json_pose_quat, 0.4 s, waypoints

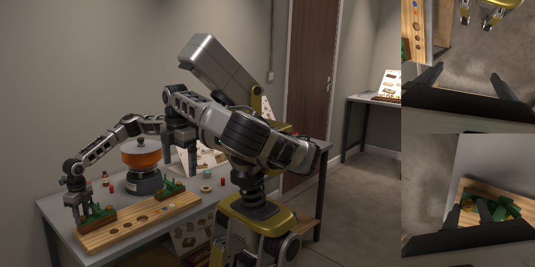R 444 -459 95, 0 0 -100, -86 -51 0, 39. L 276 -38 392, 0 0 -100, 0 100 0, 110. Base. Camera 790 663 773, -62 -72 -31, -75 66 -3
{"right": {"position": [0.444, -0.459, 0.095], "rotation": [0.000, 0.868, -0.496, -0.002], "gripper": 0.039}, "left": {"position": [0.276, -0.038, 0.392], "rotation": [0.000, 0.001, -1.000, 0.001], "gripper": 0.110}, "base": [0.000, 0.000, 0.000]}

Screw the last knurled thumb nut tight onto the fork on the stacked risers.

{"right": {"rotation": [-0.002, 0.865, -0.503, -0.002], "gripper": 0.020}}
